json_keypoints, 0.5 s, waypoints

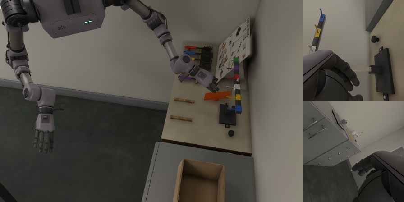R 368 -283 115, 33 -40 -85, 94 4 35, 96, tips 15 -12 123, 26 105 124, 5 106 125, -16 106 122, -40 102 103. L 381 611 127, 14 69 -71, -98 -2 -21, 16, tips 15 -32 123, 22 -63 125, 5 -63 125, -11 -40 65, -27 -38 59. Base. Camera 1227 -119 1148, -64 27 -72, 40 92 -1
{"right": {"points": [327.9, -235.2, 217.5, 313.7, -285.7, 95.0, 422.4, -280.6, 135.2], "thumb": [15.0, -12.1, 123.1], "index": [25.9, 105.4, 124.4], "middle": [5.0, 106.3, 125.3], "ring": [-16.1, 106.2, 121.7], "little": [-39.7, 102.0, 103.2]}, "left": {"points": [364.7, 528.0, 212.6, 363.8, 610.3, 123.4, 398.7, 610.9, 130.8], "thumb": [15.2, -32.4, 123.2], "index": [21.9, -63.2, 124.6], "middle": [5.0, -62.9, 124.8], "ring": [-11.3, -40.0, 65.1], "little": [-27.1, -38.0, 59.2]}, "base": [0.0, 0.0, 0.000]}

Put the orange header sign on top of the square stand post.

{"right": {"points": [328.1, -235.4, 217.3, 314.0, -285.9, 94.7, 422.7, -280.8, 135.0]}, "left": {"points": [325.0, 521.5, 147.3, 332.6, 621.7, 78.5, 373.4, 609.6, 78.4], "thumb": [15.3, -28.0, 124.3], "index": [21.8, -65.5, 125.1], "middle": [5.0, -65.8, 125.2], "ring": [-11.3, -40.2, 65.9], "little": [-27.3, -37.7, 59.1]}, "base": [0.1, 0.0, 0.000]}
